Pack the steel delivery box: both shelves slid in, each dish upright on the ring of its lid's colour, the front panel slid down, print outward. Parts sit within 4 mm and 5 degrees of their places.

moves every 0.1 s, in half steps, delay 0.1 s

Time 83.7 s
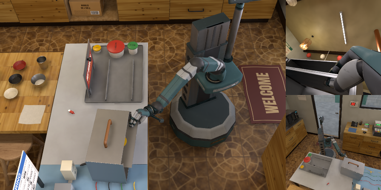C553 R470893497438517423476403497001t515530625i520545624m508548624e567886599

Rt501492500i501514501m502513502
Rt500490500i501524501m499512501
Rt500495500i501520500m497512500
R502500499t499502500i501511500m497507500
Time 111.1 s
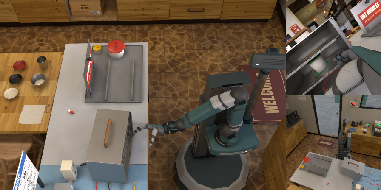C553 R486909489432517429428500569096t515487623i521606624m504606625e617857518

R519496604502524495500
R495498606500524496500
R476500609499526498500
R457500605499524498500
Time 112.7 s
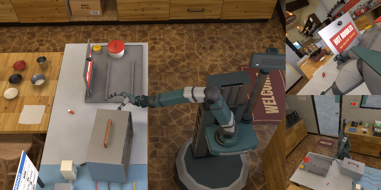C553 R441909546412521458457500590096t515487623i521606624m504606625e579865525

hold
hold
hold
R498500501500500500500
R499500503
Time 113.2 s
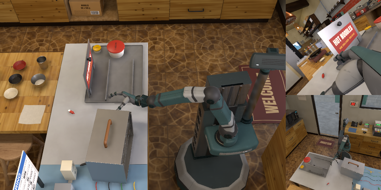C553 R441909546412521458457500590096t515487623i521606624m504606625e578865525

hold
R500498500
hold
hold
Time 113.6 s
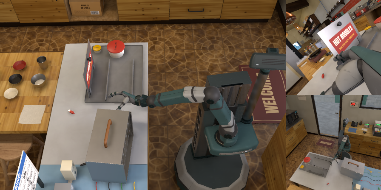C553 R441908546412521458457500590096t515487623i521606624m504606625e578865526

B497500497
B487500486
B473501471
R501502506 B460502456
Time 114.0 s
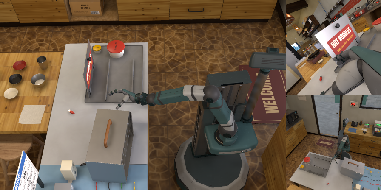C553 R441908559410521462461500592096t515487623i521606624m504606625e578865532

R500500504 B450502446
R501500502500500500500 B443503439
R501500502 B439504434
B439504434
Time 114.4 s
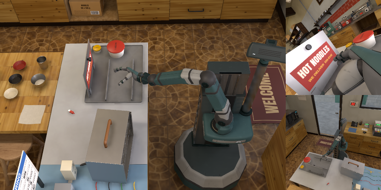C553 R447909613405521479479500598096t515487623i521606624m504606625e577865562

B443503440
B450503447
B460502457
B473501472
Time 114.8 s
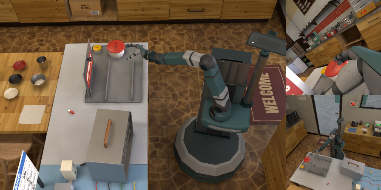C553 R461909661402521495495500600096t515487623i521606624m504606625e581865589

R498498496 B487501487
R498500496
hold
hold
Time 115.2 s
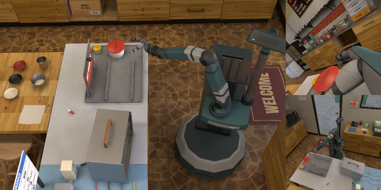C553 R463909667402521497496500600096t515487623i521606624m504606625e582865593

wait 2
B500500500
Rt500498499i500503499m501501499
Rt500491496i500511495m501507496
Rt500484491i500518489m500514492
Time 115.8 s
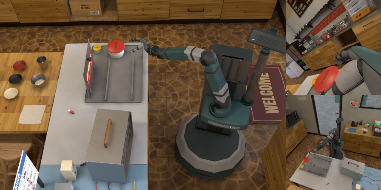C553 R464909667402521497497500600096t515487623i521608623m504607625e582865593

Rt501480486i500518487m500519487
Rt498485488i500514488m500513490
Rt500493493m500511491
Rt500497496
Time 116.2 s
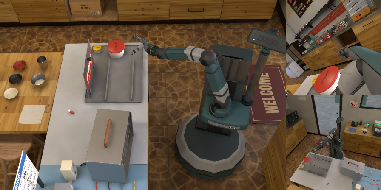C553 R464909667402521497497500600096t515466609i522628609m504625612e582865593

hold
R497502499t500501500i500498501m500499500
R483518497500498500500t500503503
R463538497499496503500t500501501m500498501
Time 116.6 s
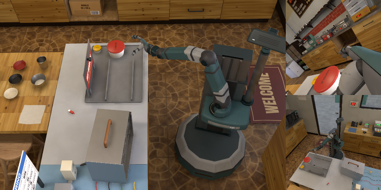C553 R463909667402521496496500600096t515465607i522629608m504629609e581865594

R457556521499500503500t500501501i500499501
R463566553500504500500t500499500
R461564567
R453558564501504497500
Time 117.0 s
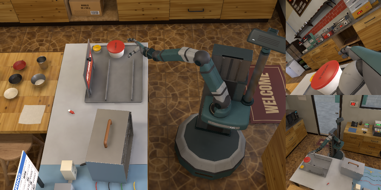C553 R454921673402520497497500600096t515466609i521627609m504628610e569874602

R445544546500500500500t500500499
R440530528500498500500
R444518513500496500500
R451512503
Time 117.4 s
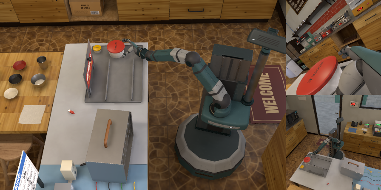C553 R442930681402521496496500600096t515465608i521627609m504628610e559885609

R470504501501498502500
R489500501
hold
R500498500500500500500
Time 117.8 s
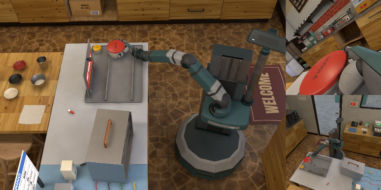C553 R436931682402521495495500600096t515465608i521627609m504628610e556888610

hold
Rt500502502i500497503m500497503
Rt500504504i500496504m500496504
Ri500495504m500496504
Rt500504503i500494504m500495504
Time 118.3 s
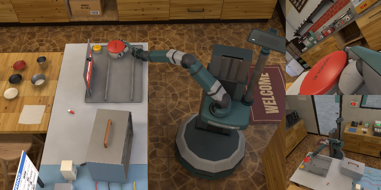C553 R436931682402521495495500600096t515468610i521624612m504625613e556888610

Rt500498498i500495504m500495504
Ri500496504m500495504
Ri500496503m500495504
Ri500493504m500495503
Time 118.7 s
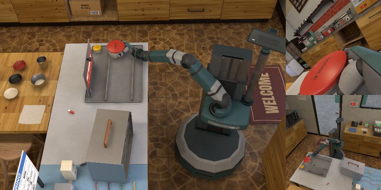C553 R436931682402521495495500600096t515467609i521619617m504619618e556888610

Ri500498501m500495504
Rm500495503
Rm500495503
Rm500494503
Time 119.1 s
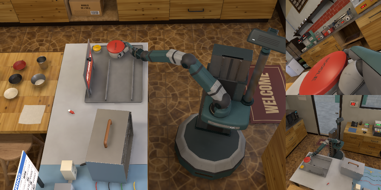C553 R436931682402521495495500600096t515466609i521616618m504613622e556888610

Rm500495503
Rm500495502
Rm500499500
Rt500506504i500494503m500497500
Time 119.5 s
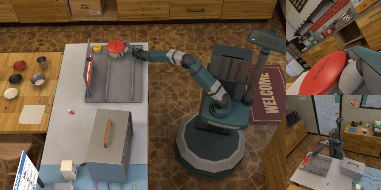C553 R436931682402521495495500600096t515466609i521617618m504608625e556888610

Rt500514509i500487505m500493501
Rt500522512i499481506m500488502
Rm500488501
Rt501517506i500483505m500484500
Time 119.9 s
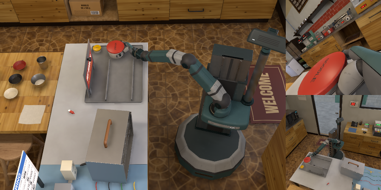C553 R436931682402521495495500600096t515479618i521606622m504604625e556889610

Rt501518505i500483505m500483500
Rt501519505i500482505m500483500
Rt499518504
R500498500t498517504
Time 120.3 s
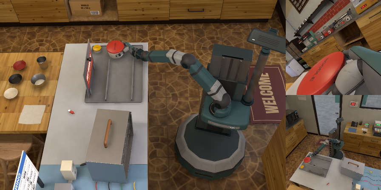C553 R436931682402520495495500600096t516482620i521607623m504603625e556889610

R500484500
R502464499
R508444494t499516504
R518436487
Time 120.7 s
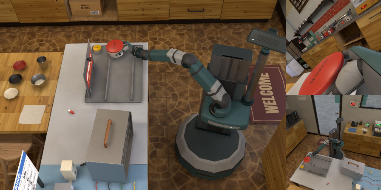C553 R437925681402521495495500600096t514481619i521607623m503603625e558886608

R530442461500498500500
R543454433500496500500t501515504m501482501
R551470412500494500500
R551486403500492500500t501514504i499480505m501481501
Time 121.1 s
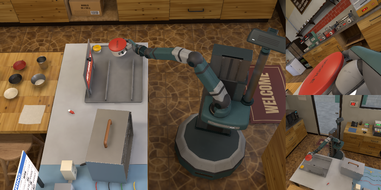C553 R446916669403521492492500600096t514481619i521607623m503603626e568874600

R548496400500490500500
R549496397500490500500t501513503
R548496395500490500500
R548496395500488500500
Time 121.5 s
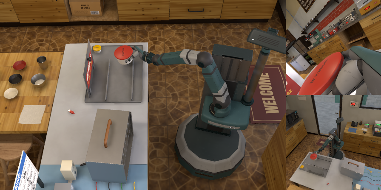C553 R457915648403521486485500599096t514481619i520607623m503602626e580865589

R548496395500488500500
R548494395500488500500
R549496397500486500500
R549496397500486500500
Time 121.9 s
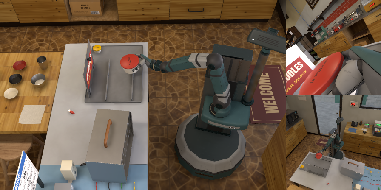C553 R468915627405521478477499597096t514481619i520607623m503602626e593859580

R548496395500484500500
R548494395500484500500
R548496395500482500500
R549496397498482501500
